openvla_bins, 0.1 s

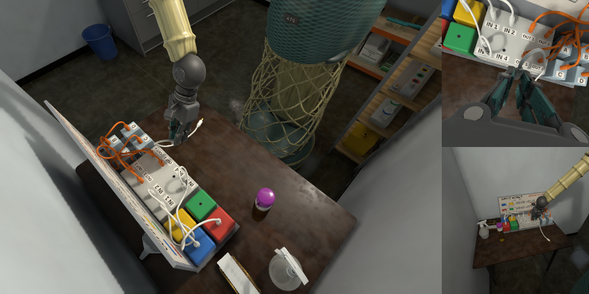R -141 -34 738, -25 72 65, -71 -60 38, 15. Base. Camera 801, -4 -51 -86

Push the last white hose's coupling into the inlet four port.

127 143 124 116 118 135 0 128 128 128
